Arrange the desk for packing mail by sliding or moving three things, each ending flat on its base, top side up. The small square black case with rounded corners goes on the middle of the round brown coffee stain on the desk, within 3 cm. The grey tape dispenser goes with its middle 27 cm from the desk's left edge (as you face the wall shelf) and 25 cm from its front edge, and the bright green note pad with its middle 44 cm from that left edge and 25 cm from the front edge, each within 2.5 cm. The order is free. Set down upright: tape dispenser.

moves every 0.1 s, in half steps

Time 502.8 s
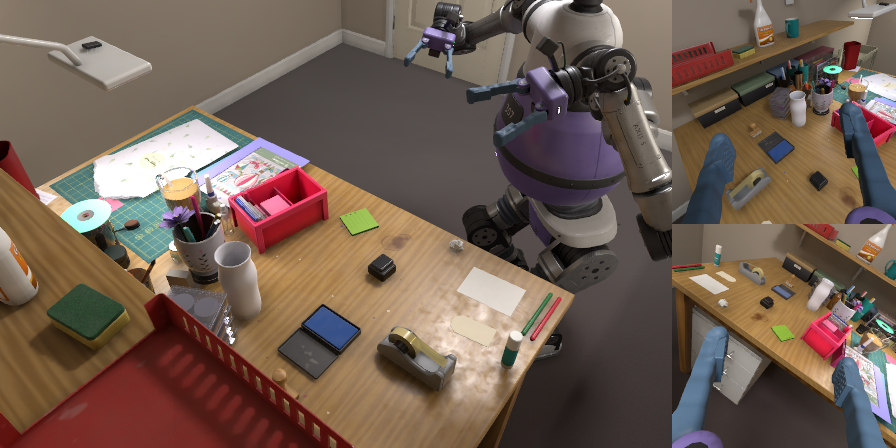C543 R556668582464528411407482532100e602698692 L557622447405527482478486597100e646671426

hold
L489504504497502499500
L472512511490504497500
L451522517483506496500
L431532526479510496500
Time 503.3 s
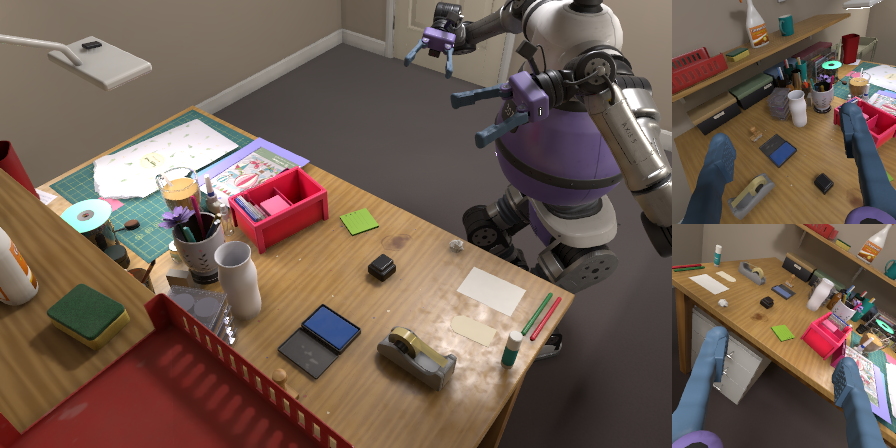C543 R556668582464528411407482532100e602698692 L548626450405528484482495598100e646667425

L421542529475512497500
L417550529476514499500
L421560527477516503500
L427570523481518506500
L436580519487522510500
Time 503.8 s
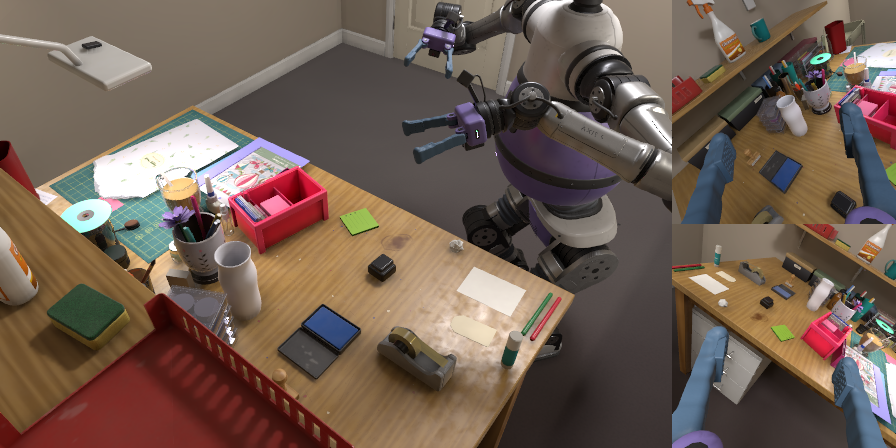C543 R556668582464528411407482532100e602698692 L527642458403523492495516599100e648646423

L449588514491524514500
L466596512495528515500
L479600506501532513500
L491602504503536507500e509556501
L499604503501538502500
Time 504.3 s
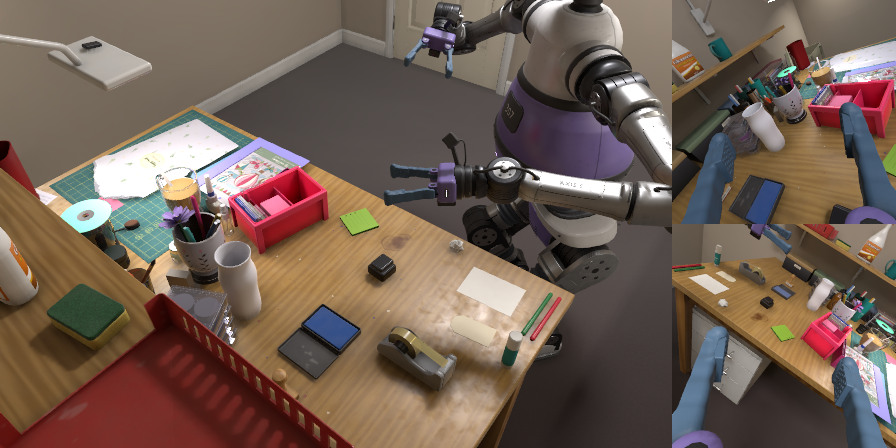C543 R556668582464528411407482532100e602698692 L520669460403513521523519596100e649654423

L505598502500534496500
L507584501499530492500
L507576501497528488500e487510501
L506570500496526484500
L506574500494524479500
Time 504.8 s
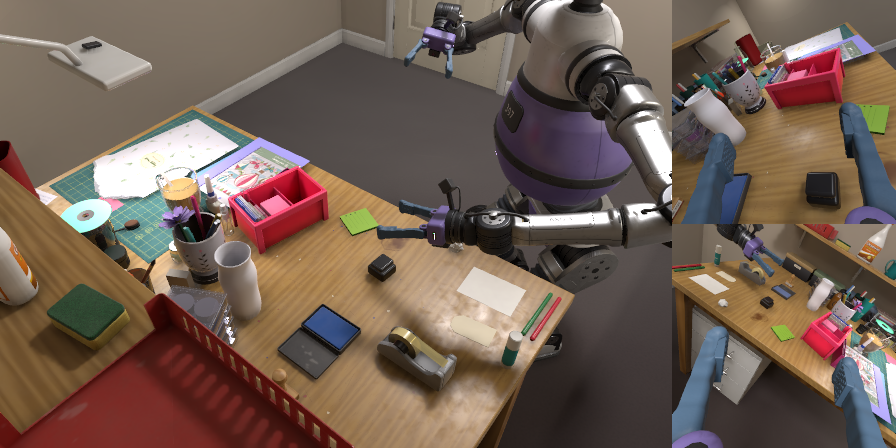C543 R556668582464528411407482532100e602698692 L521692460414524546550517585100e647660423

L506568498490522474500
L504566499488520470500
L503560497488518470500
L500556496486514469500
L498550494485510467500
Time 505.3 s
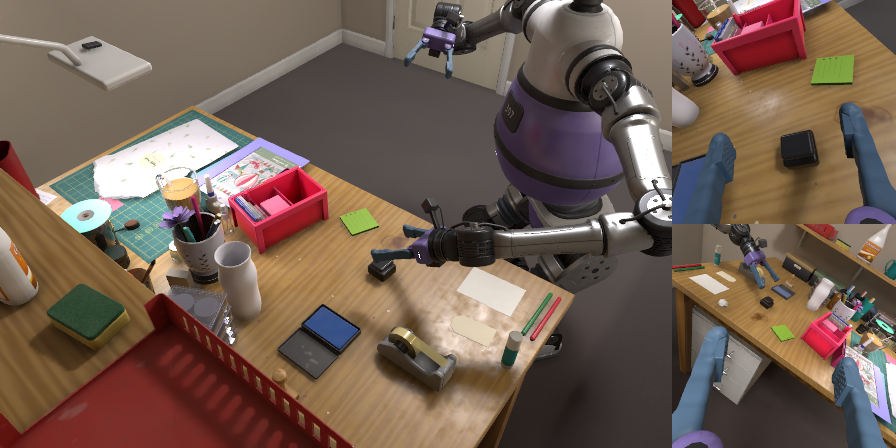C543 R556668582464528411407482532100e602698692 L522709459434551555568509573100e638665425

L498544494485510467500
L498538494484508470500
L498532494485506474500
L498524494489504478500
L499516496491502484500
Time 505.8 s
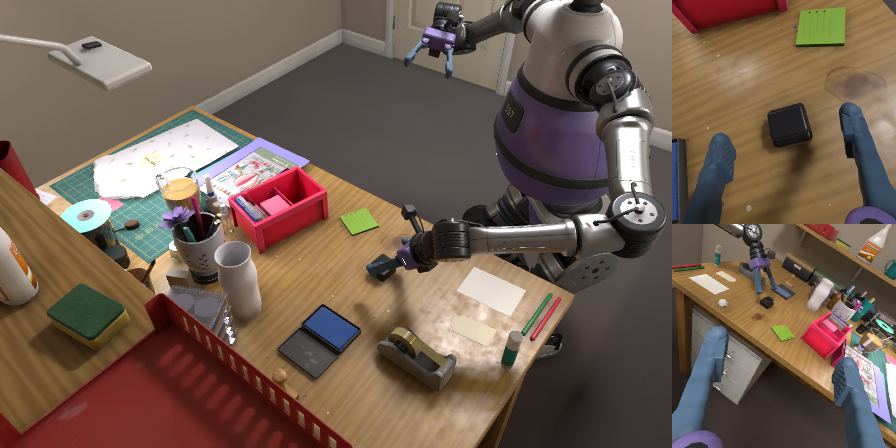C543 R556668582464528411407482532100e602698692 L521718458453572550573500568100e628669427

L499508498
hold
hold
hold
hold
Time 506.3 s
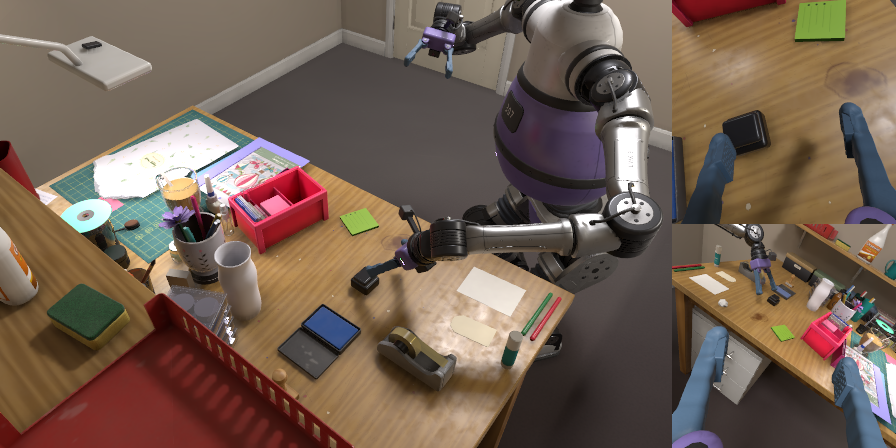C543 R556668582464528411407482532100e602698692 L521719458454574550573500568100e626669428

L487504490500498500500
L473510481500492500500
L455520473500486500500
L446526472500484500485
L453534484500488500500
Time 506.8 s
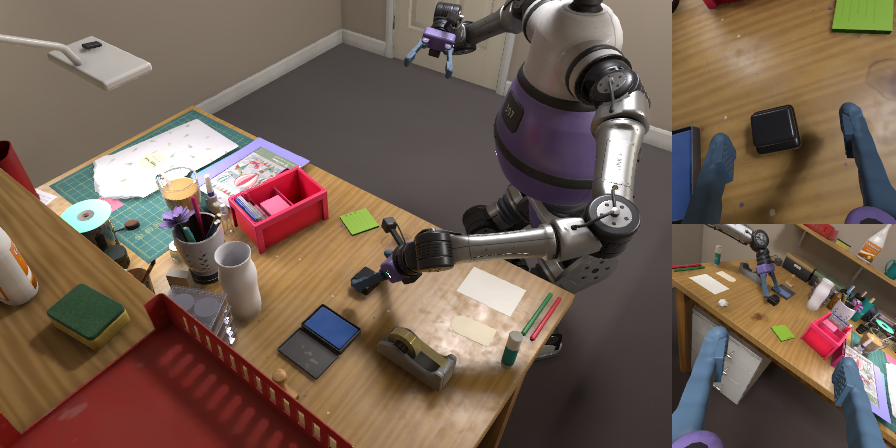C543 R556668582464528411407482532100e602698692 L511723452450574545566500575100e619673431

L465538499500494500478
L476532505
L486524508498500501500
L493512505
L498504501
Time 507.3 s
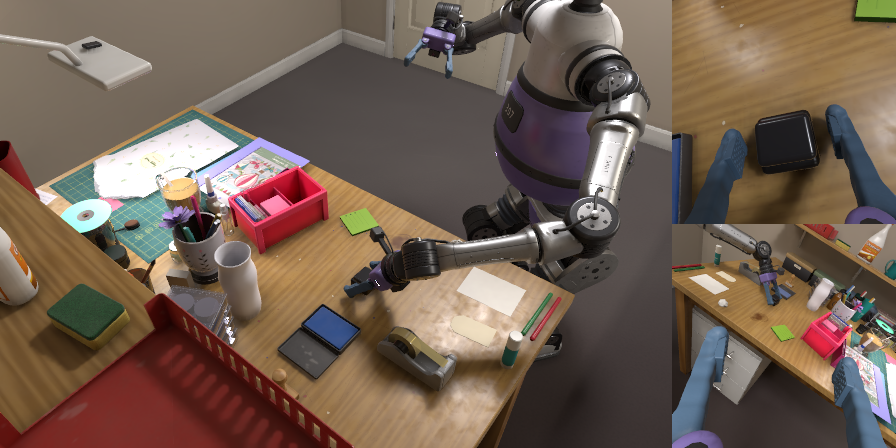C543 R556668582464528411407482532100e602698692 L506730453449574544565500576078e613677435

hold
L501500502500500500460
L500500500500500500460
L500500500500500500460
hold
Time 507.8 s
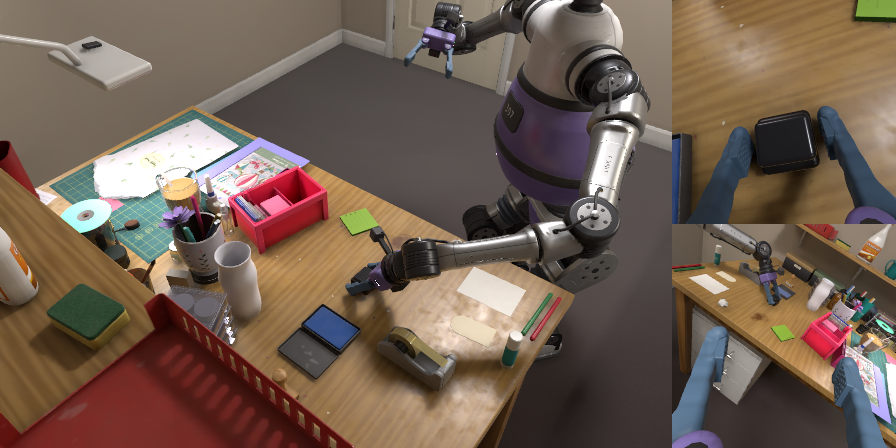C543 R556668582464528411407482532100e602698692 L506730453449574544565500576052e613677435

L500500500500500500460
L500500500500500500490
L500496500500500500490
L500482500500500500490
L500466500
L503458503
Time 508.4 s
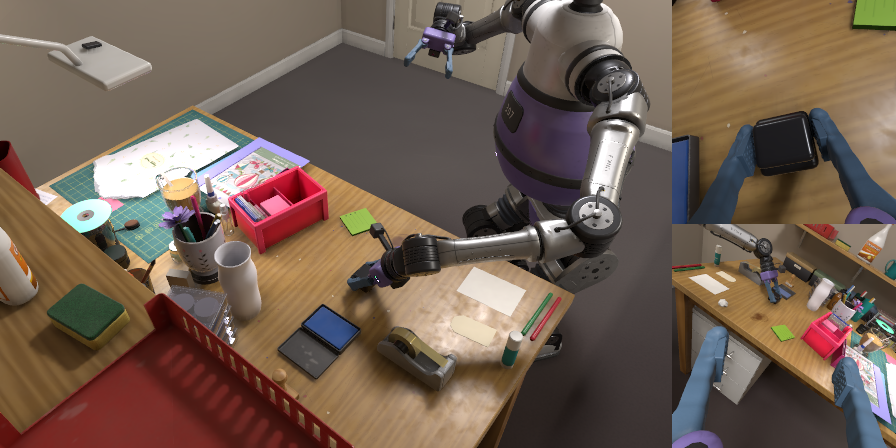C543 R556668582464528411407482532100e602698692 L506726453449574544565500576049e614675434

L504460505
L503476503
L501492502
L500500500
hold
L503500501
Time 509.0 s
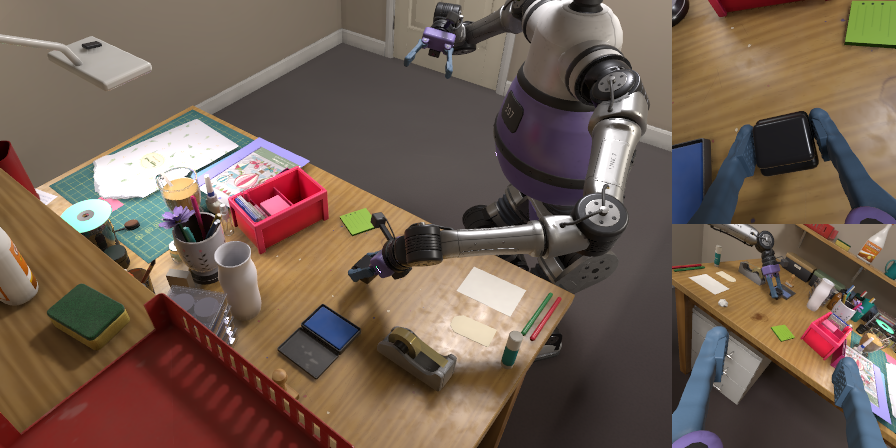C543 R556668582464528411407482532100e602698692 L507721454449574544565500576049e615673433

L510500513
L518500529
L531498550
L541498565
L548500576
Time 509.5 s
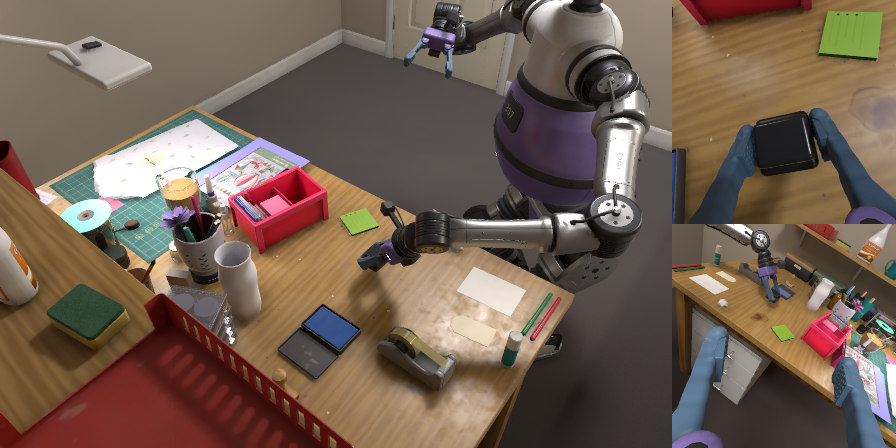C543 R556668582464528411407482532100e602698692 L513721464449574544565501576049e621672430

L549502579
L549506579
L547514574
L535526555
L522534534
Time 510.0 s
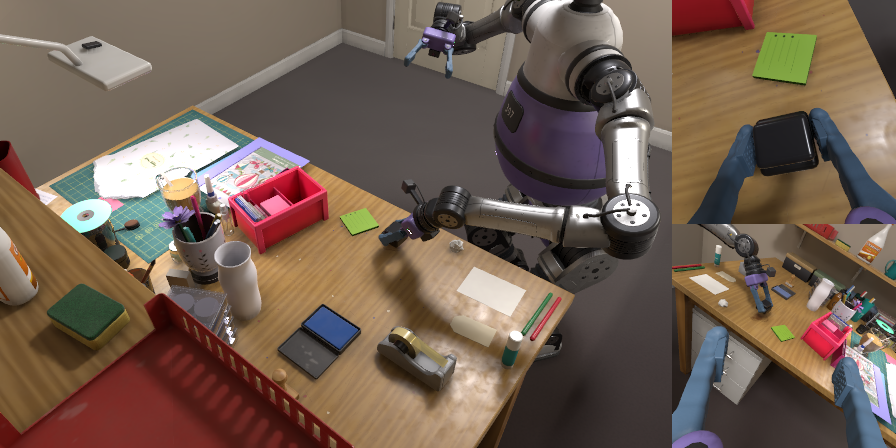C543 R556668582464528411407482532100e602698692 L526724484449574544565500576049e627670428

L512532519
L505524507
L501514502
L500508500500500500529
Le497494499
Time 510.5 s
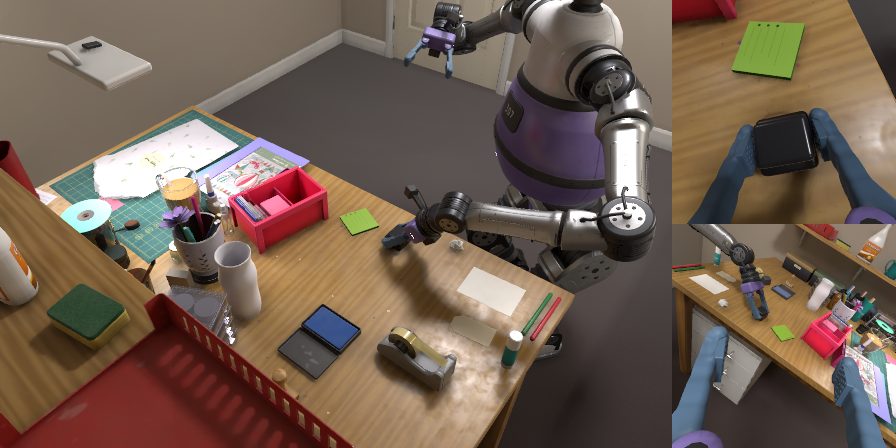C543 R556668582464528411407482532100e602698692 L528730487449574544565500576049e627672429

hold
hold
hold
hold
hold
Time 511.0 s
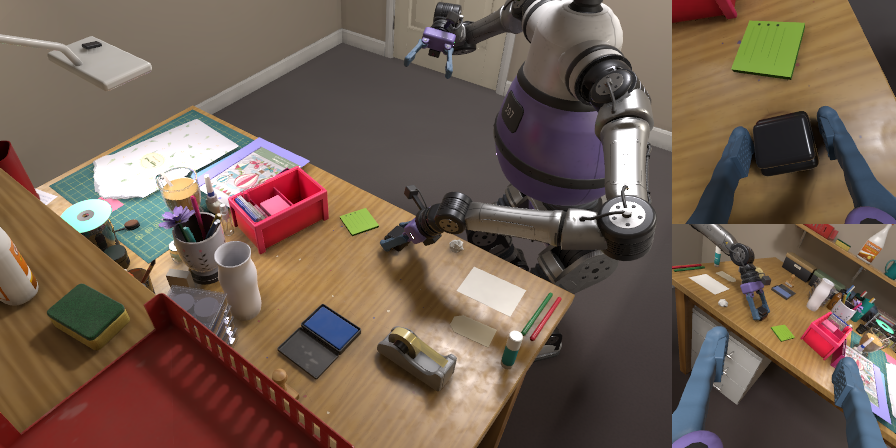C543 R556668582464528411407482532100e602698692 L528730487449574544565500576075e626671428

hold
hold
hold
L495482504500502500504
L487464512500506500522
L469466530500518500500
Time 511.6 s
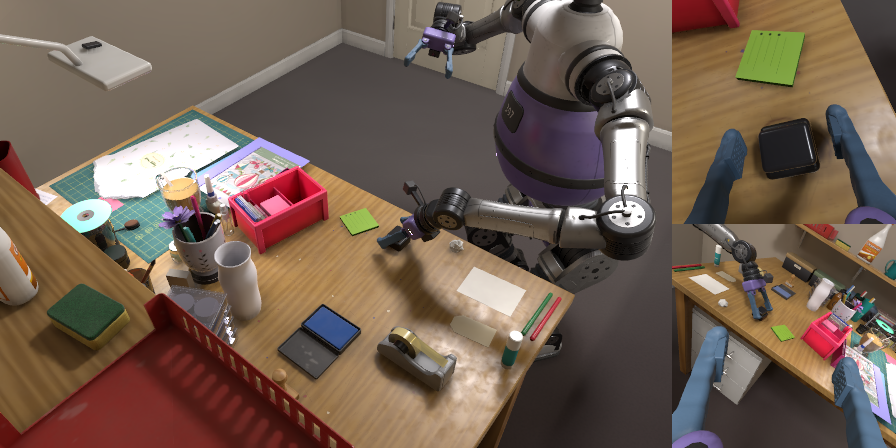C543 R556668582464528411407482532100e602698692 L527726488450574545567500574084e625671429

L449478544500530500500
L441490552500536500500
L444498553500538500500
L447506549500534500500
L451514543500528500500
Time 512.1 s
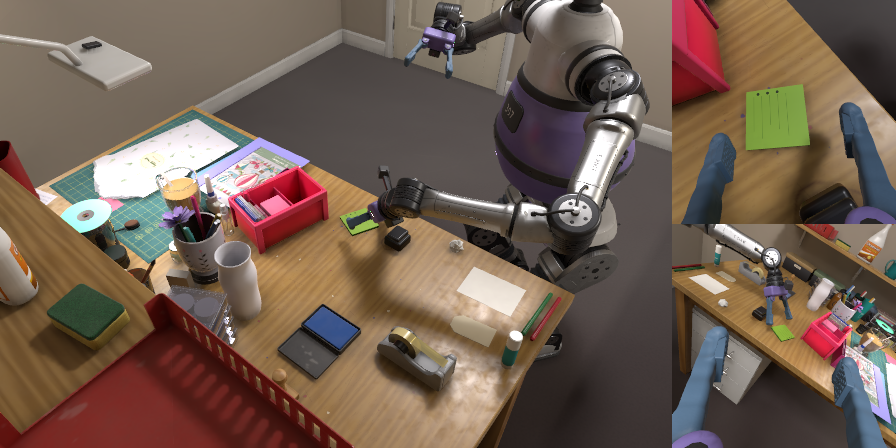C543 R556668582464528411407482532100e602698692 L512724501467574559587500549100e605679441

L463520532501520502500
L478522520501512502500
L488514509
hold
L500500500
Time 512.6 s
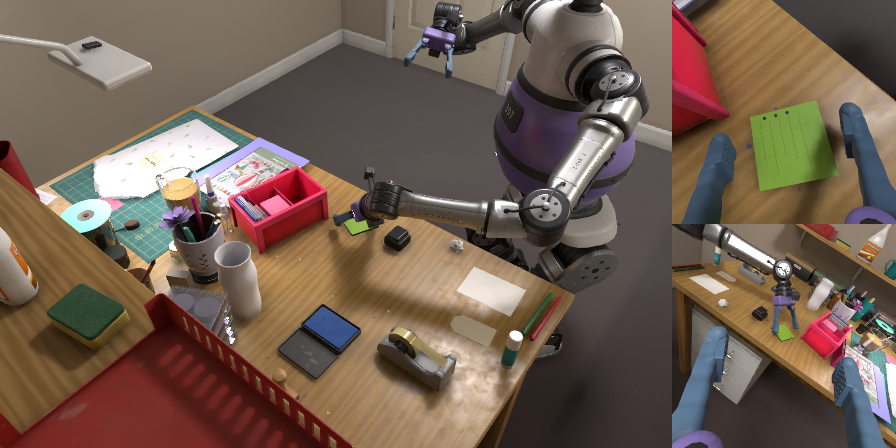C543 R556668582464528411407482532100e602698692 L506728507473573563592500539100e597682448

hold
hold
L500506500
L500510500
L500510500
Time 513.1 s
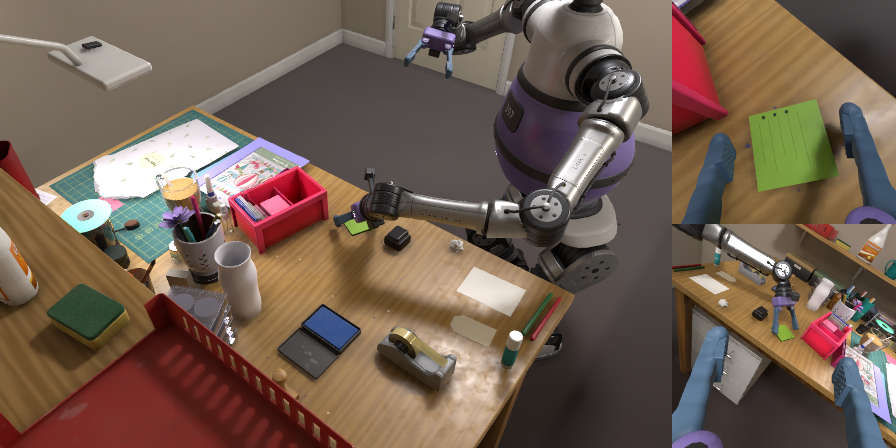C543 R556668582464528411407482532100e602698692 L506729507473573563592500539100e597682448

L500510500
L500510500500498500500
L500510500
L500512500
L500512500
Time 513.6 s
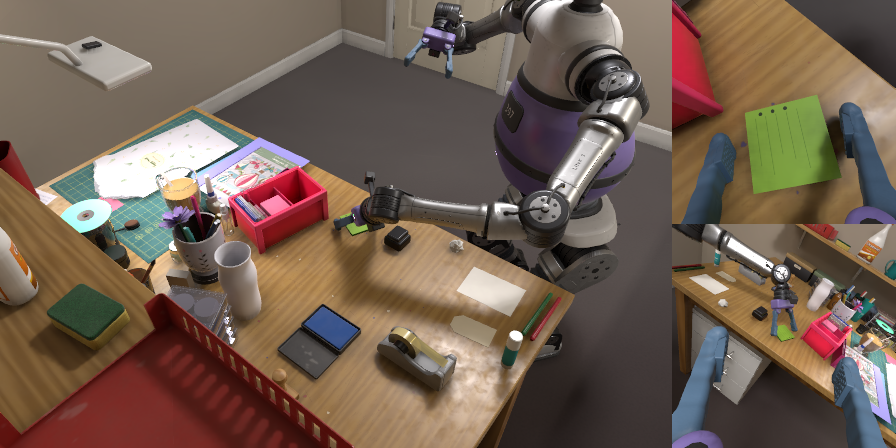C543 R556668582464528411407482532100e602698692 L506732507473573563592500540100e597683449

L500500500
hold
hold
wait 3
L500498500500500500490
L500496500500500500460
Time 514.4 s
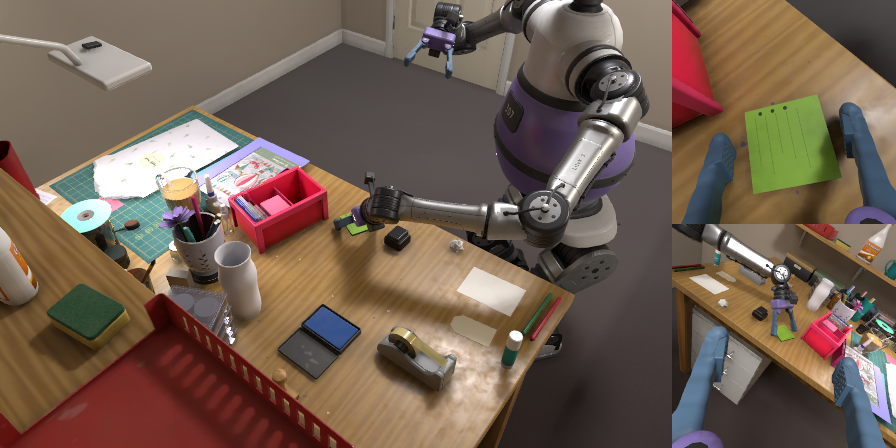C543 R556668582464528411407482532100e602698692 L506732507473573563592500540100e597683449

L500496500500500500460
L500498500500500500460
L500500500500500500460
L500498500500500500490
L500492500500500500490
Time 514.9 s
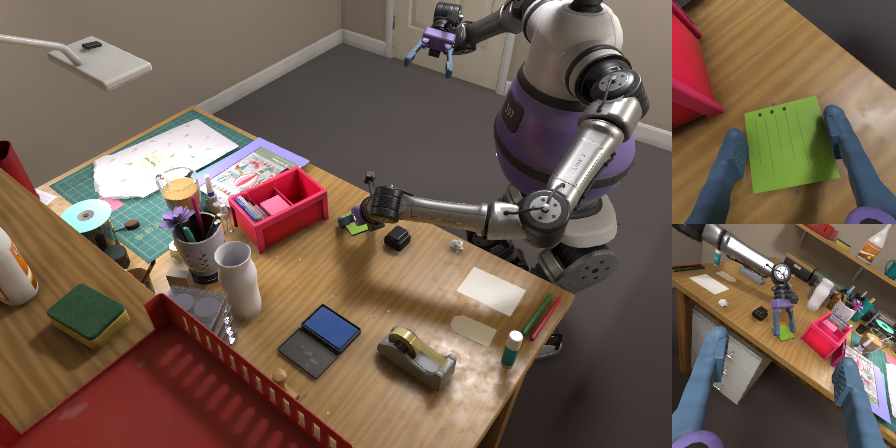C543 R556668582464528411407482532100e602698692 L506731507473573563592500540074e597683448

L500482500500500500490
L500470500
L500464500
L500476500
L500492500
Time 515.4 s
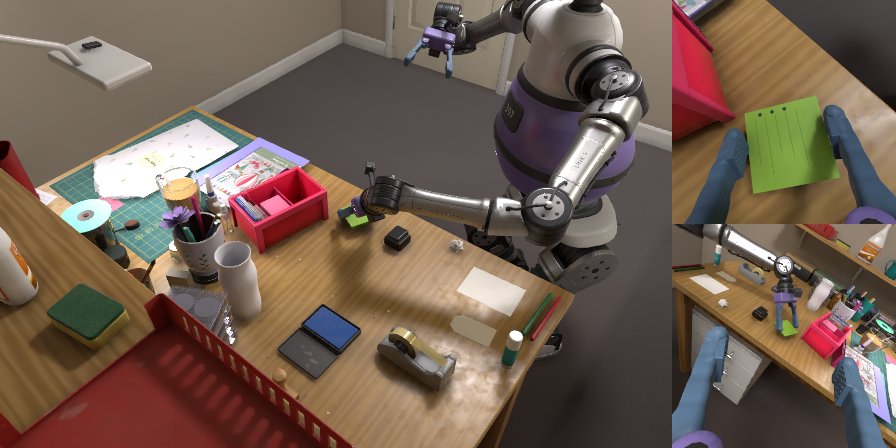C543 R556668582464528411407482532100e602698692 L506724507473573562592500540074e597680447

hold
hold
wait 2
L497500482
L494500464
L490500442
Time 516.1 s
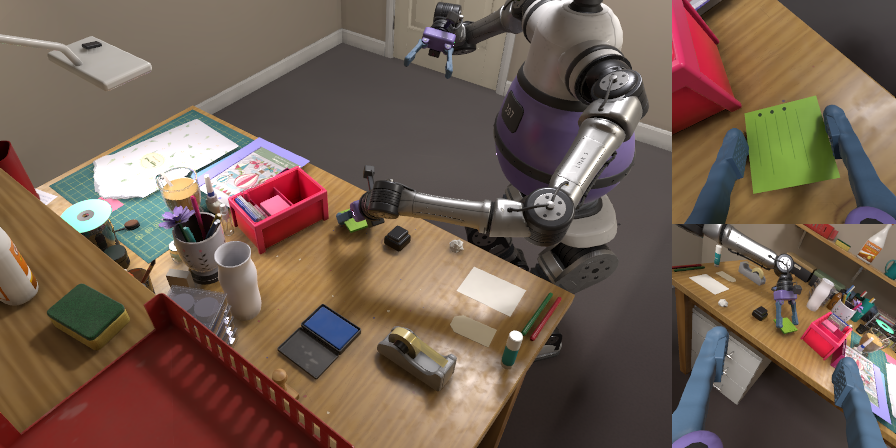C543 R556668582464528411407482532100e602698692 L505724501473573563592500540074e597680447

L487500425
L485500413
L483500410
L485504409
L485508413
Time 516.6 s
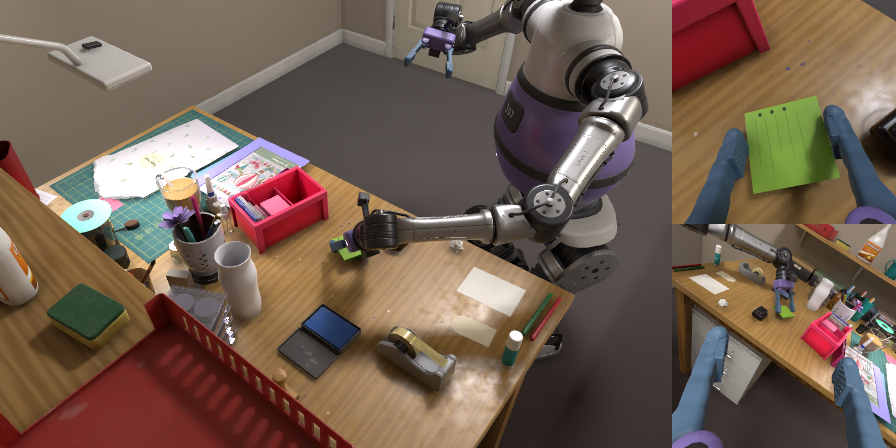C543 R556668582464528411407482532100e602698692 L501725476473573563592500540074e596678447

L488518432
L491526452
L495526472
L498522490
L499516498
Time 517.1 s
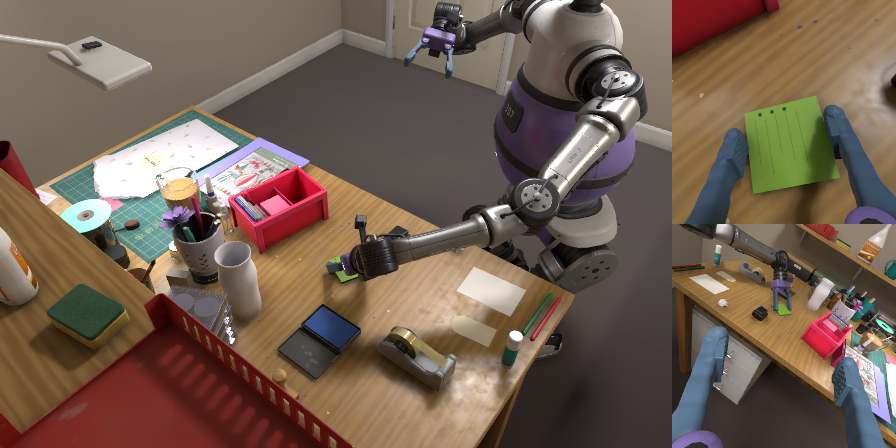C543 R556668582464528411407482532100e602698692 L499731467473573563592500540074e591678452

L500508500500500500526
hold
L500502500
hold
hold
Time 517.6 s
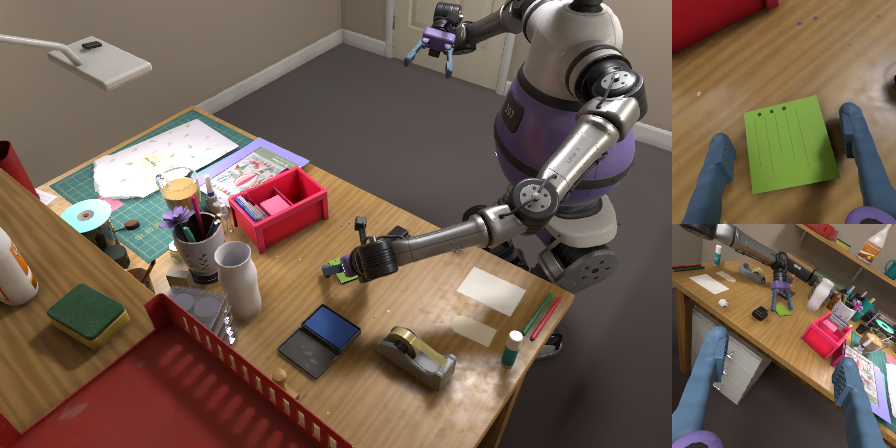C543 R556668582464528411407482532100e602698692 L499731467473573563592500540100e590678452

hold
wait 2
L508494482498498501500
L517488463498494501500
L530482441500490500500
L537476425502486499500
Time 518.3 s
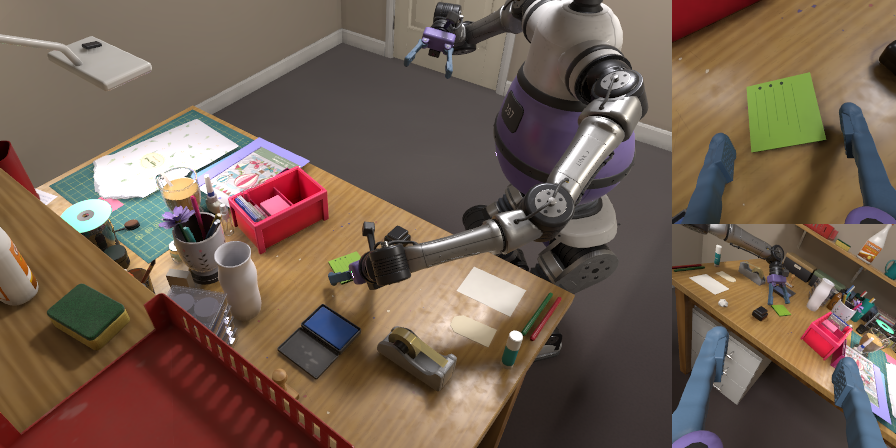C543 R556668582464528411407482532100e602698692 L502729459470573561590500544100e596677447

L542474416502484499500
L542474412500482500500
L544472411500480500500
L544472411500480500500
L543472409500480500500
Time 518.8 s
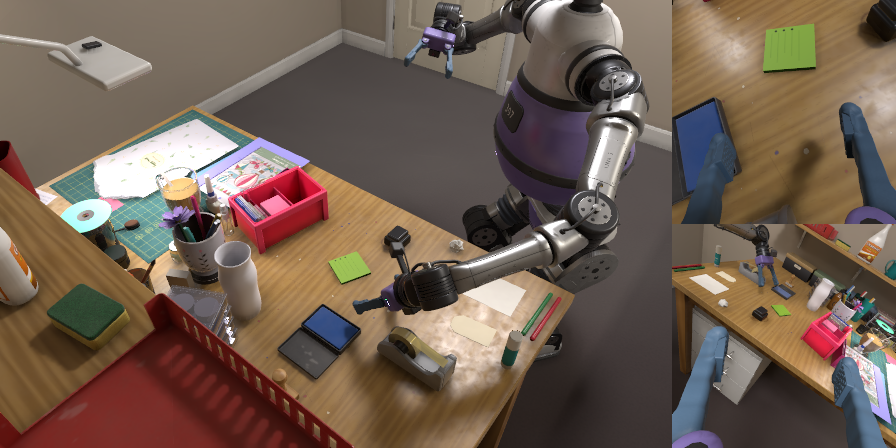C543 R556668582464528411407482532100e602698692 L515720432458573554579500561100e610673435

L543472409500480500500
L544472411500482500500
L542474412500482500500
L541476415500484500500
L540476422500486500500
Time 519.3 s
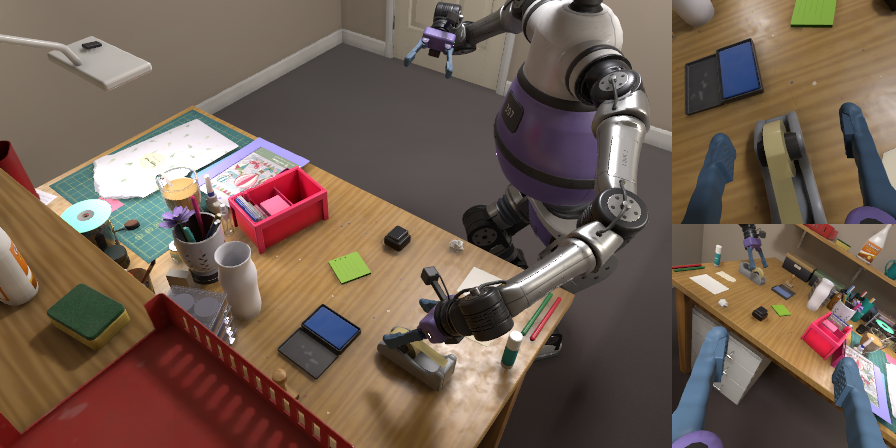C543 R556668582464528411407482532100e602698692 L527713407449573546567500574100e619668430

L530480441
L519486460499496498500
L508496482
L502500495500500500500
hold
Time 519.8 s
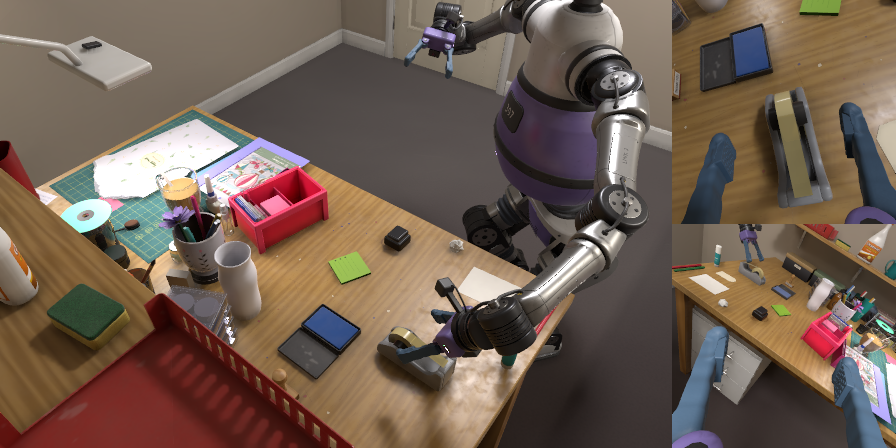C543 R556668582464528411407482532100e602698692 L531711400449573544565500576100e618666430

hold
hold
L499514503
L497530503500500500494
L493548505
L492560507500500500489
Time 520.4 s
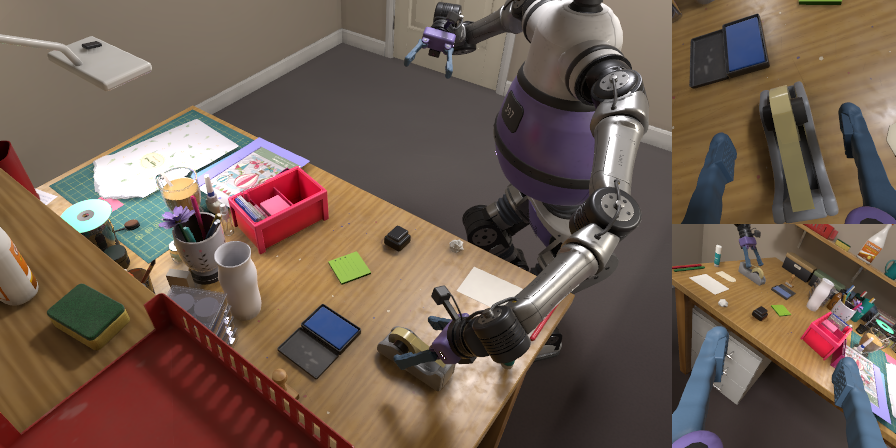C543 R556668582464528411407482532100e602698692 L530719401448573545566500576092e617668431

L494558507
L496548506500500500497
L497534503
L497524503
L499514503
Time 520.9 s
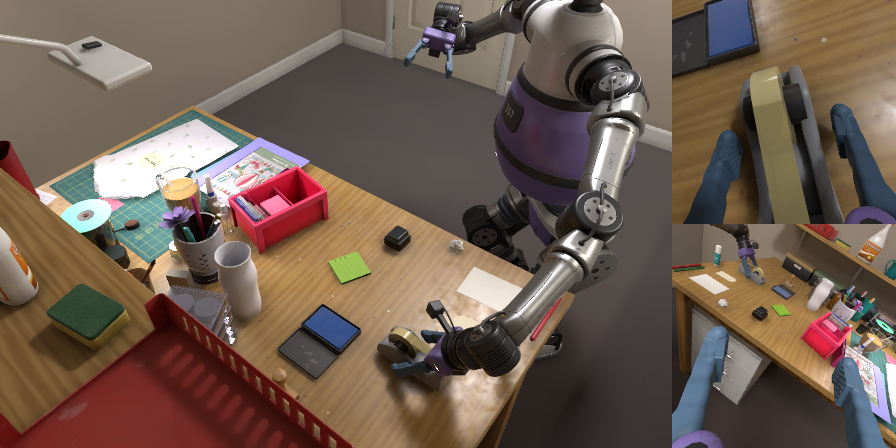C543 R556668582464528411407482532100e602698692 L529729403448573545566500575086e612673434

hold
hold
L499500498499500498460
L499500498499500498460
L498500501500500500460
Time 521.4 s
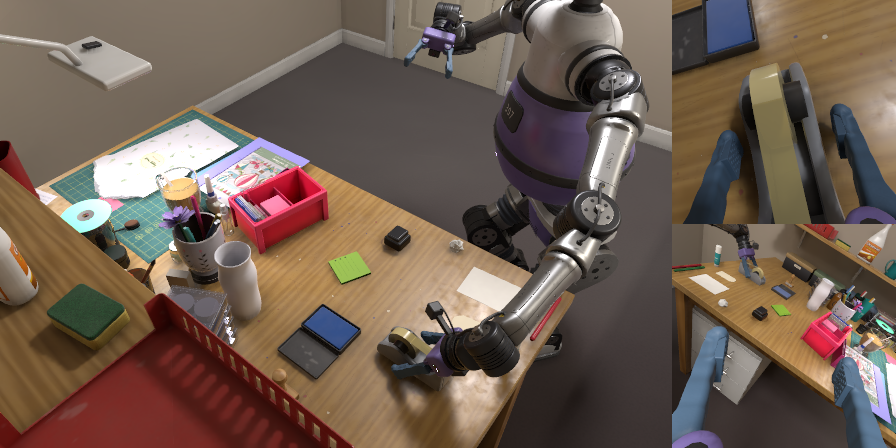C543 R556668582464528411407482532100e602698692 L529729402449574544565500576080e611673435

hold
L500500500500500500460
L500500500500500500490
L500498500500500500490
L500488500500500500490
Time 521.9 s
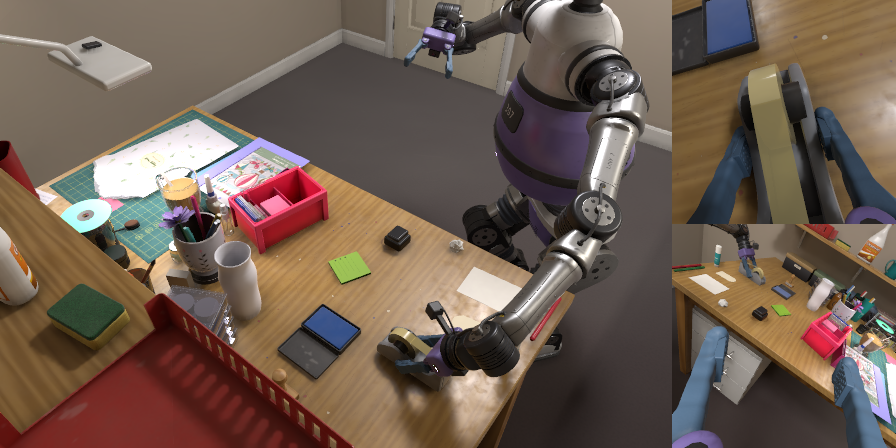C543 R556668582464528411407482532100e602698692 L529729402449574545566500576057e611673434

L501478502
L500470504
L500470506
L501478504
hold
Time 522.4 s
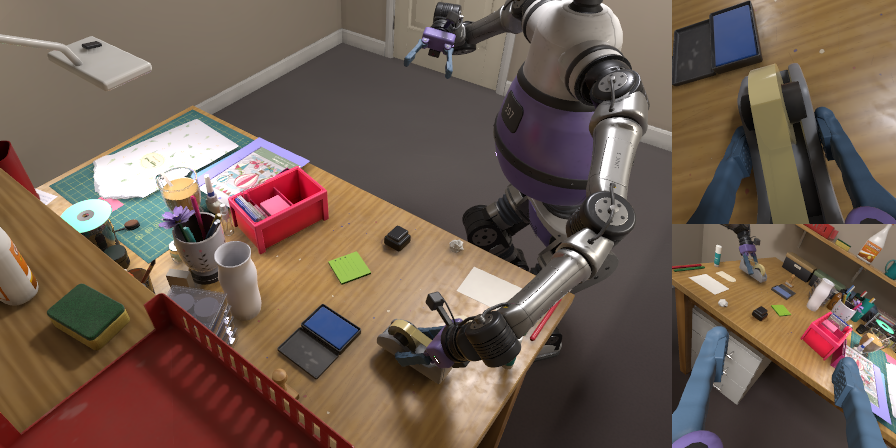C543 R556668582464528411407482532100e602698692 L529724403449574544565500576057e616671432

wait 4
L502494499
hold
hold
hold
L501496519
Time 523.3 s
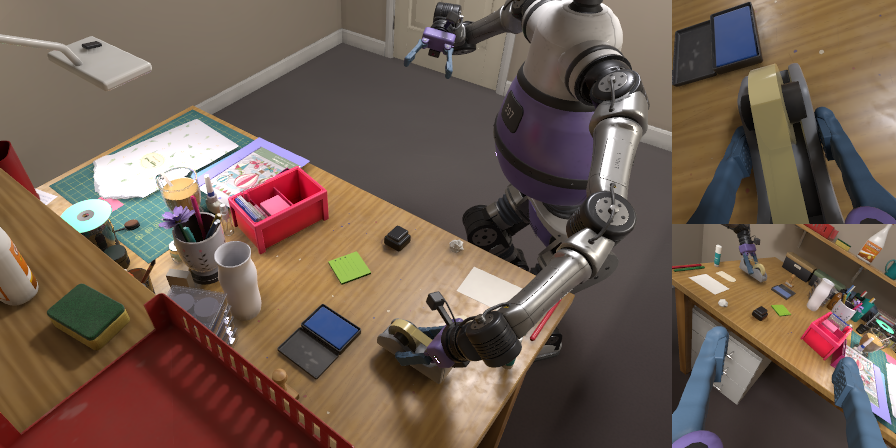C543 R556668582464528411407482532100e602698692 L529724404449573544565500576057e616671432

L501496540
L502494564
L503494583
L504496597
L505498599
